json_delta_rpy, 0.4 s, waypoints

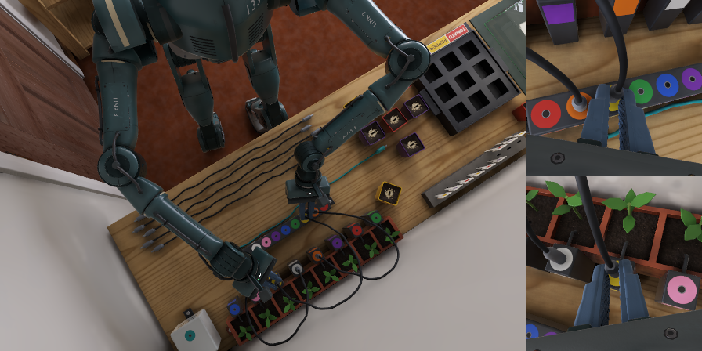R 712 -91 104, 51 39 -77, 61 -79 0, 11. L 576 57 59, 63 -16 -76, -23 -97 2, 11. Base. Camera 563 -93 1040, -13 7 -99, 34 94 2

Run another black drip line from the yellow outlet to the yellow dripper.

{"right": {"position": {"x": -0.1, "y": -0.7, "z": -22.8}, "rotation": {"roll": -1.3, "pitch": 1.8, "yaw": -0.1}, "grip": 0.00}, "left": {"position": {"x": 0.2, "y": 1.0, "z": -23.4}, "rotation": {"roll": 0.6, "pitch": 2.1, "yaw": 0.0}, "grip": 0.01}, "base": {"forward": 0.3, "left": 0.0, "turn_left": 0.0}}
